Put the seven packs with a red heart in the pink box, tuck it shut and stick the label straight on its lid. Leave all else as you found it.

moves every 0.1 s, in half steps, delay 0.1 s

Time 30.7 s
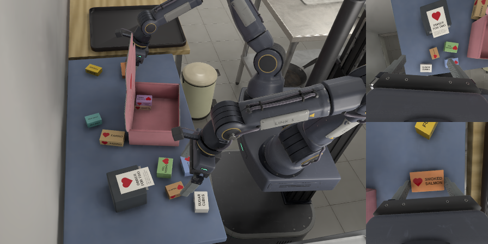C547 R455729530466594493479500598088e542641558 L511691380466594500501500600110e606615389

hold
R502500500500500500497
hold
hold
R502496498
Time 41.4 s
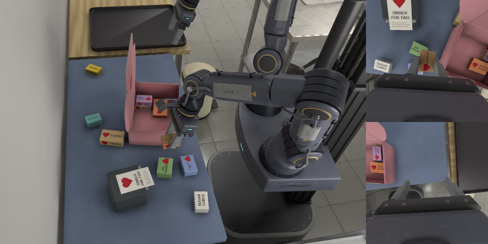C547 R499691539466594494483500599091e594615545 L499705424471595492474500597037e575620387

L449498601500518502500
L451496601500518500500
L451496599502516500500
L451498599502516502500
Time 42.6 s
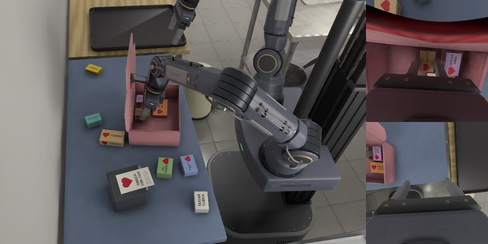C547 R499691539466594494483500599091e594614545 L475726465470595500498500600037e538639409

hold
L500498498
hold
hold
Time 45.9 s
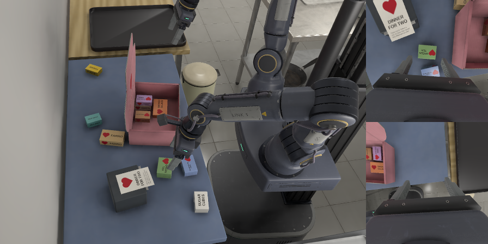C547 R498691539466594494483500599091e594615545 L503713410469595502506500600076e585619381

hold
L496516501
L492534501e468514487
L486556502
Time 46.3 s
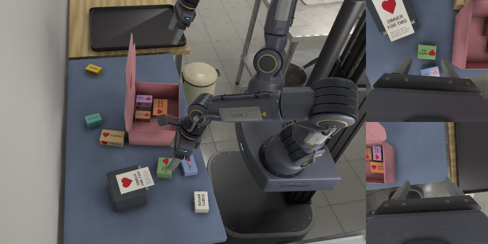C547 R499691539466594494483500599091e594615545 L502715410469595502506500600076e582621380

L482568501
L483560503
L489538502
L496518499
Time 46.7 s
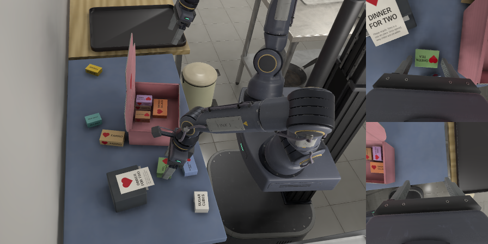C547 R499691539466594494483500599091e594614545 L499728410469595502506500600076e571625379

hold
hold
L502500500500500500497
hold
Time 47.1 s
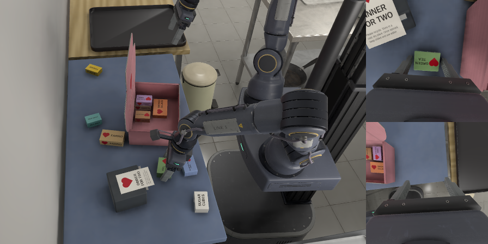C547 R499691539466594494483500599091e594614545 L498729410469595502506500600076e570626379

hold
hold
hold
L500498500500500500497
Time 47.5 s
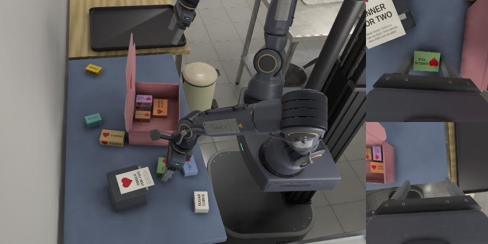C547 R499691539466594494483500599091e594614545 L498730410469595502506500600073e570626379

hold
L502498500500500500497
hold
L502498500500500500497
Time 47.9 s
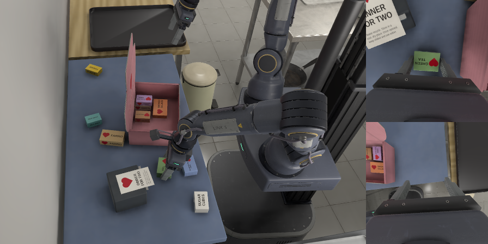C547 R499691539466594494483500599091e594614545 L498730410469595502506500600067e570626379

hold
L500498500500500500497
hold
L502500498500500500497
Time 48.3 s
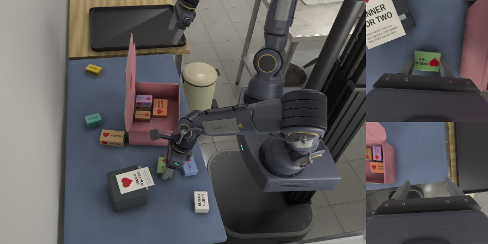C547 R499691539466594494483500599091e594614545 L498729410469595502506500600061e570626379

hold
hold
L502496500
L504484503
L505466507
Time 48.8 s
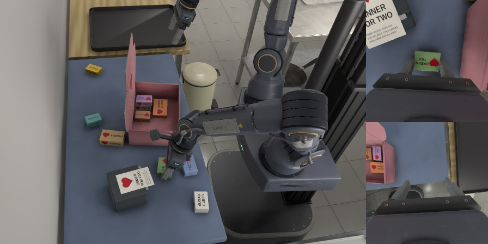C547 R499691539466594494483500599091e594614545 L498729410469595502506500600060e570626379

L510444512
L513428518
L519422521
L518428523
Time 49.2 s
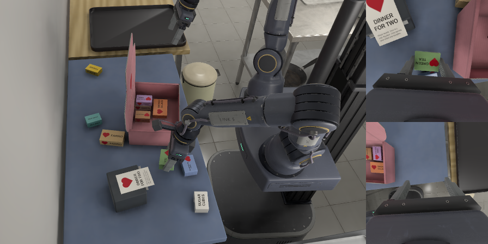C547 R499691539466594494483500599091e594614545 L500719413469595502506500600060e577622380

L515440519
L512460514
L507480507
hold
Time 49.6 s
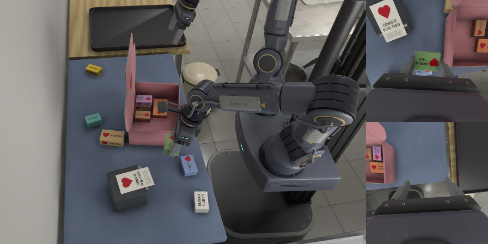C547 R499691539466594494483500599091e594614545 L503706417469595502506500600060e585619383

hold
hold
L493498519500498500500
L479498541
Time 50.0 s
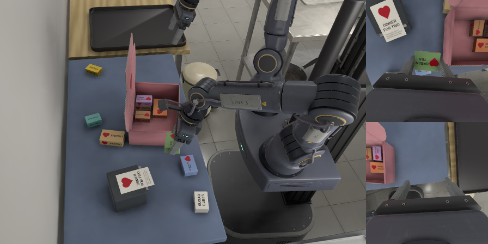C547 R499691539466594494483500599091e594614545 L503706418469595502506500600060e584619383

L464496569500496500500
L455496588500494502500
L451496599500492502500e410526532
L454502596500492500500e413528538
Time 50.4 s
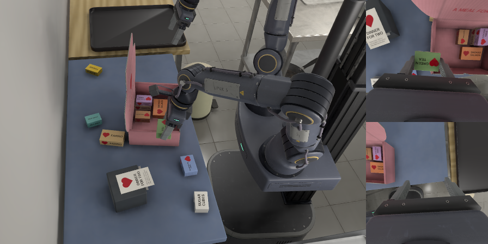C547 R498691539466594494483500599091e594614545 L495705433469595500502500600060e572621386

L460526584502494500500
L467554563
L482582534500498502500
L496592512
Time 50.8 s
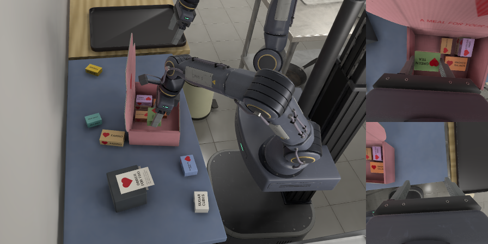C547 R499691539466594494483500599091e594615545 L486716450469595499498500600060e552629396

L502578500
L502550498502500500508
L504524499
hold
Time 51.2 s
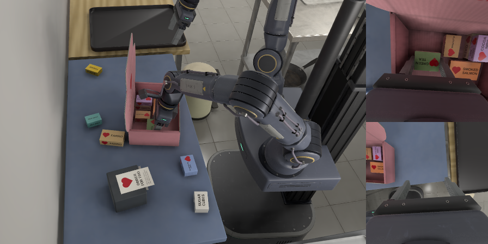C547 R499691539466594494483500599091e594615545 L486728450469595499498500600060e548632398

hold
hold
hold
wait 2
L500476498
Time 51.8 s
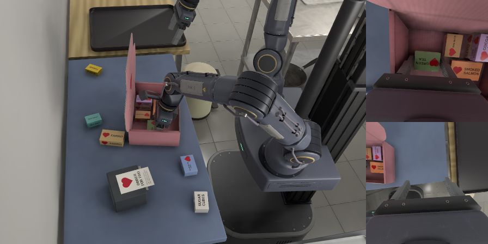C547 R499691539466594494483500599091e594615545 L487729450469595500498500600068e547632398

L500450498e516490488
L502422500e527482484
L507406495500500500512e537476486
L526408478500496500500e554468479
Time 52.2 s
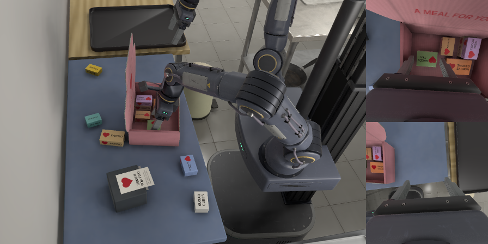C547 R499691539466594494483500599091e594614545 L487714450469595500498500600068e553628395

L550426458500492500500
L570454443500490498500
L582476433500488498500
L585488427500486498500
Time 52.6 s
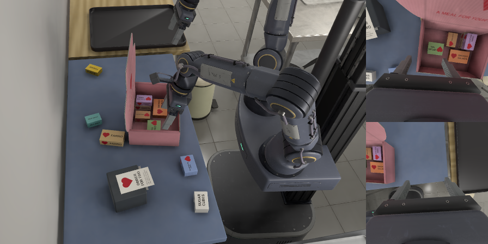C547 R499691539466594494483500599091e594614545 L498703440469595498492499600080e566622390

L587490425498486498500
L587492427498486498500
L583498429500486498500
L563522436500488498500
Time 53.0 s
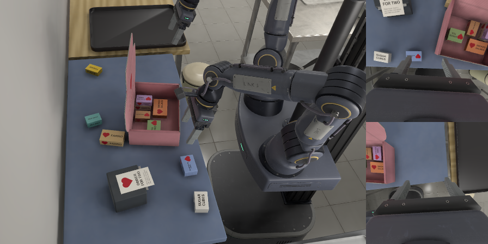C547 R499691539466594494483500599091e594614545 L518701423470595495481500598080e596615387

L544548444500490498500
L517556468
L498548486
L494528497
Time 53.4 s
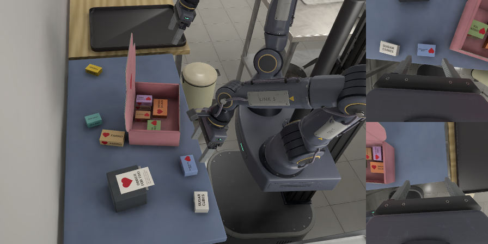C547 R499691539466594494483500599091e594614545 L523710415471596494476499597080e600615387

hold
hold
hold
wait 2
L494516497
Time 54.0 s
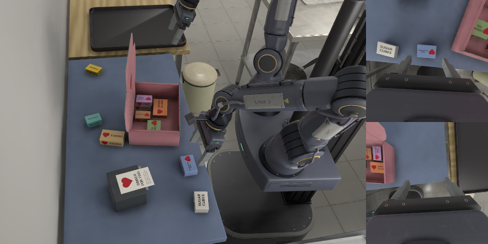C547 R499691539466594494483500599091e594614545 L522713415471596493476500597080e597615386

L488534496
L483556493500498500500
L479568492
L483560495
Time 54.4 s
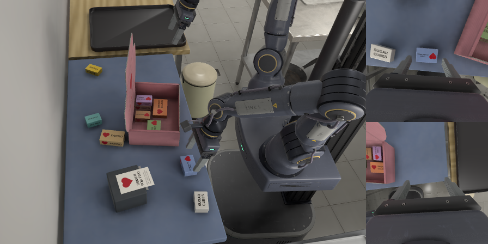C547 R499691539466594494483500599091e594614545 L518724414472596493476500597080e585618384

L488542496
L496520497
hold
hold
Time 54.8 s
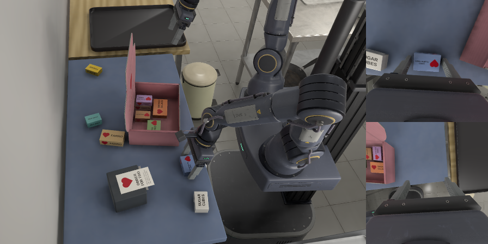C547 R499691539466594494483500599091e594614545 L517730413472596493476500597080e579620384

L502498500500500500497
hold
hold
hold
L500500500500500500497
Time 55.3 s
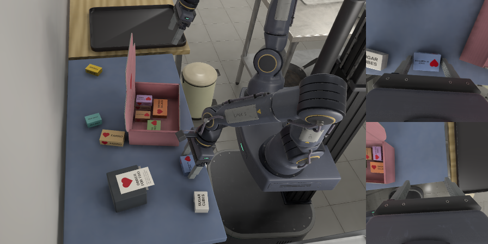C547 R499691539466594494483500599091e594614545 L517730414472596493476500597077e579620384

hold
L502498498500500500497
L502498498
L502498500500500500497
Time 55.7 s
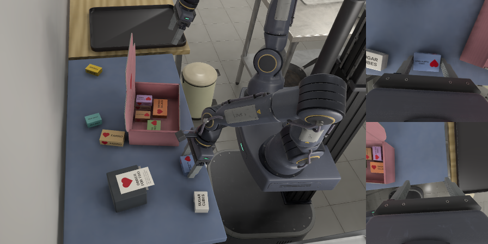C547 R499691539466594494483500599091e594614545 L517730413472596493476500597071e579620384

hold
L502500500500500500497
hold
L502498500500500500497
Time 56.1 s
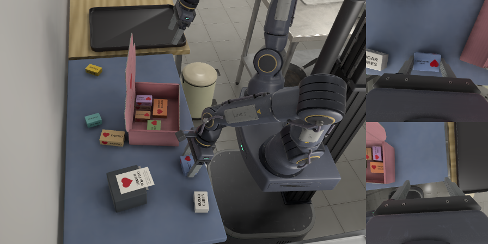C547 R499691539466594494483500599091e594614545 L517730414472596493476500597065e579620384

hold
L500496500
L502484502
L503466507
L506444513
